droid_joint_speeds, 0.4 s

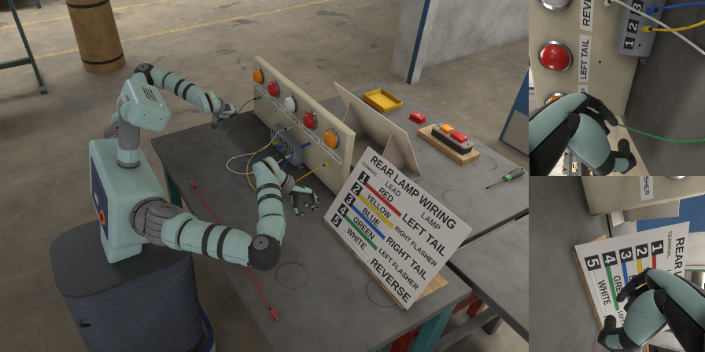R joints 82 78 -54 123 93 -127 91, 534 -318 134, 3 -57 -82, 100 0 3, 13, tips 14 21 90, 14 58 92, 5 36 62. L joints 111 82 -91 123 90 -108 90, 539 321 133, 3 57 -82, -100 0 -3, 13, tips 15 -21 91, 15 -57 92, 6 -37 62. Torso joints 170. Base. Camera -37 -1082 1089, 36 67 -65, 88 -48 -1

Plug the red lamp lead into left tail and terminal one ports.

[0.01, -0.02, -0.01, -0.02, 0.00, -0.01, 0.00, 0.83, 0.000, 0.000, 0.000, 0.000, 0.000, 0.000, 0.000, 0.000, 0.000, -0.01, 0.00, 0.00, -0.02, -0.02, 0.02, -0.02, 0.84, 0.000, 0.000, 0.000, 0.000, 0.000, 0.000, 0.000, 0.000, 0.000, 0.000, -0.201, -0.159, -0.004]
